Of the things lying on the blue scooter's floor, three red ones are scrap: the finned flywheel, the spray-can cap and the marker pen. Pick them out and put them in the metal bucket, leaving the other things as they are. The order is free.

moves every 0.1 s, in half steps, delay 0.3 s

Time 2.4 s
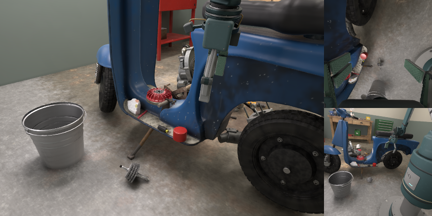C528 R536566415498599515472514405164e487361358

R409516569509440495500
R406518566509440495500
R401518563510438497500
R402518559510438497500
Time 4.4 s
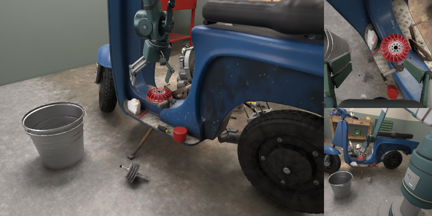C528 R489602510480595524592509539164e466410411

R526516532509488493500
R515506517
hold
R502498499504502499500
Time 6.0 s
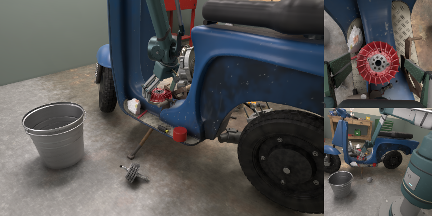C528 R499627527480594529580498560164e471440417

R500500500
hold
R500500500500500500460
R500500500500500500460
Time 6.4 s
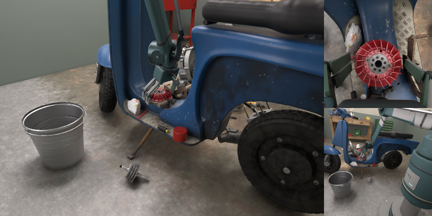C528 R499631527480594529580498560164e471443418

R500500500500500500460
hold
R500500500500500500460
R500500500500500500490
R500500500500500500490
R500500500500500500490
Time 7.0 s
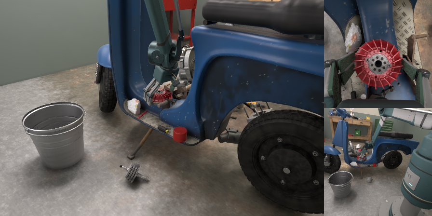C528 R499631527480594529580498560144e471443418

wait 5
R500478500
R498454499
R491422496501502498500
R480402489
R451420474498504494500
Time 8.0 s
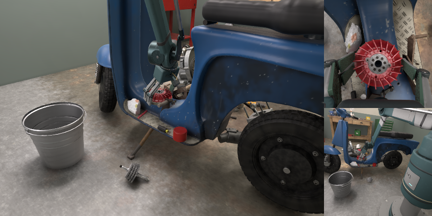C528 R499630527480594529580498560144e471442418

R423458463499506490500
R406488462500508485500
R402496461498508486500
R401500466497506488500
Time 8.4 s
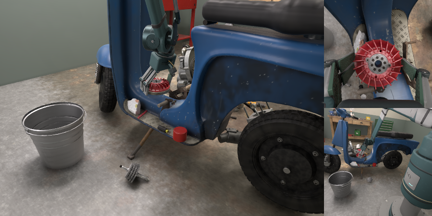C528 R493614524483594530581496559144e466424416

R401498468499506490500
R400498468501506489500
R398498471500506492500
R399498472496506499500
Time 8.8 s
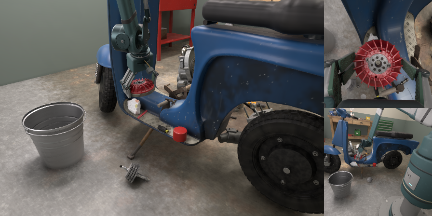C528 R472614516498595532584485552144e450415419

R399496472491506505500
R399496472488506508500
R397496473486506510500
R397496475486508510500
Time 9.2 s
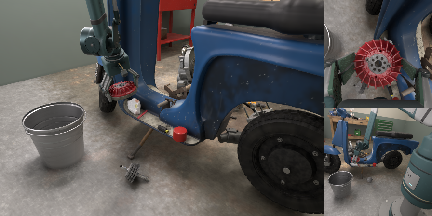C528 R450615510507594532585478547144e433412423

R399494474486508510500
R399494474488506508500
R399494472488506508500
R399494472485508506500
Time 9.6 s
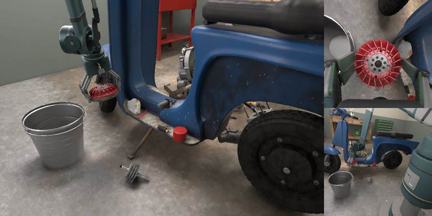C528 R427616504504597523589486543144e419411424

R399494472485508506500
R400496470487508504500
R401496468487506504500
R405504465486506502500
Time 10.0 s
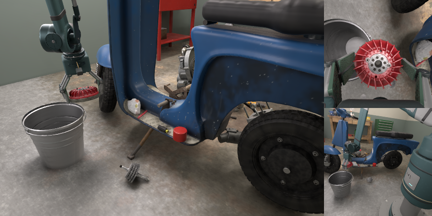C528 R404617498501599513592494538144e405410424

R411518465488506501500
R430548474492502502500
R456574483
R479592491497500503500
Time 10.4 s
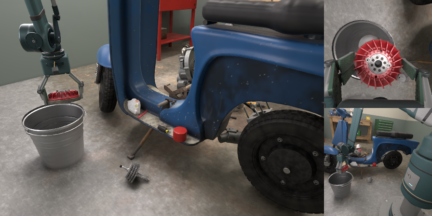C528 R383618491501600503594498533144e390411424

R495592497
R500582500
R500566500
R500548500
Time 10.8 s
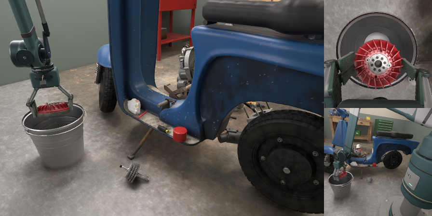C528 R372635486501600499595499532144e381427427

R500528500
R500506500
hold
R500490500
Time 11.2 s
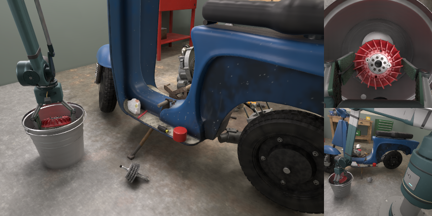C528 R372653486501600499595500532144e381444431

hold
hold
hold
R500498500501500502514
hold
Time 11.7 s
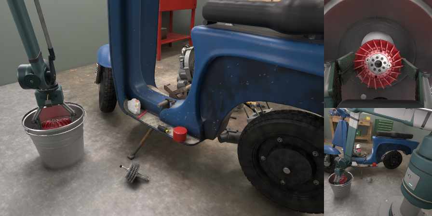C528 R372655486501600499595500532144e381446431

hold
hold
hold
hold
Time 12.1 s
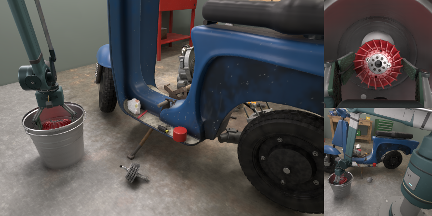C528 R372656486500600499595501532144e382447431

hold
hold
hold
hold
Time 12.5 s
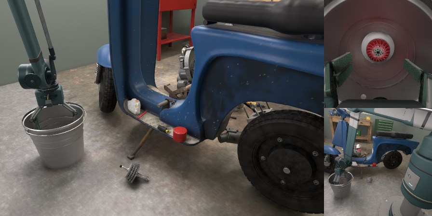C528 R372655486500600499595501532158e382446431

hold
R500482500500500500460
R500458500500500500460
R500428500500500500460
R501408502500500500460
R504398501500500500460
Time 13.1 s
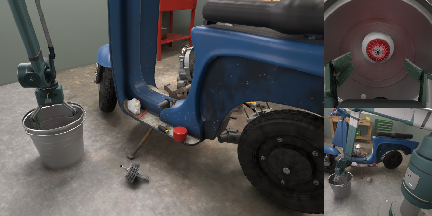C528 R372652486500600499595501532158e382444431

R512400505502502499460
R533410515504508499460
R558426527506514500460
R579456536511520503460
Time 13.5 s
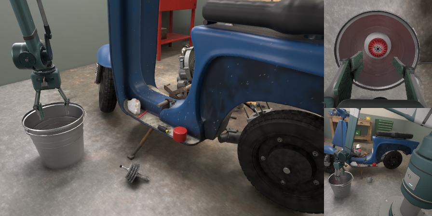C528 R372631487500600499595500532096e382426427

R592480540516524504500
R603494540517526501500
R603496535519526501500
R603500533518526499500
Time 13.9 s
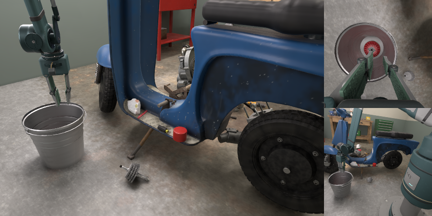C528 R386618493499600505598500520027e391412424

R604500531518526499500
R605504526518526499500
R608504522518526499500
R607508520516524500500
